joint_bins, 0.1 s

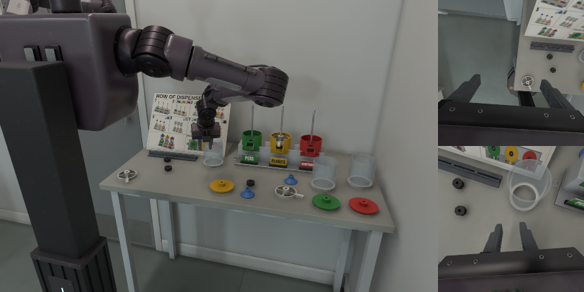R joints 45 65 -72 115 -44 -31 94, 466 -205 995, 41 19 -89, 41 -91 0, 31. L joints 129 31 -130 81 -78 34 132, 559 248 1259, 0 0 -100, 0 -100 0, 110. Torso joints 913. Base. Camera -627 -586 1491, 88 26 -39, 28 -96 -2

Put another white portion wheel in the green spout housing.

128 117 125 130 121 118 136 71 128 128 128 128 128 128 128 255 128 128 128 128
